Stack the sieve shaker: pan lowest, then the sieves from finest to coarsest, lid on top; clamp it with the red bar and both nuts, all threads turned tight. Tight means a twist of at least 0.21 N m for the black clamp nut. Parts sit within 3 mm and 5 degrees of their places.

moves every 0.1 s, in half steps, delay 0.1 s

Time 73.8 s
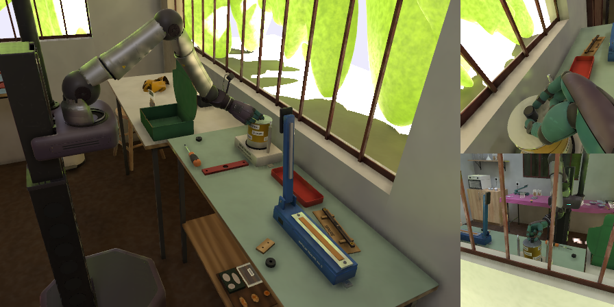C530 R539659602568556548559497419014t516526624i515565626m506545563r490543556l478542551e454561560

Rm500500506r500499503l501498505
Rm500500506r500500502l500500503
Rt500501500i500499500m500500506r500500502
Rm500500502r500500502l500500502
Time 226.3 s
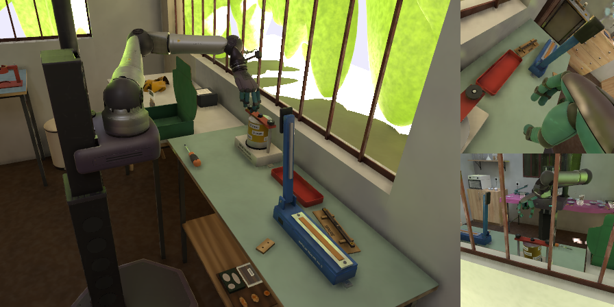C530 R526636573501600501551500414039t514519624i524574625m506574625r490540566l479539559e420586597

done
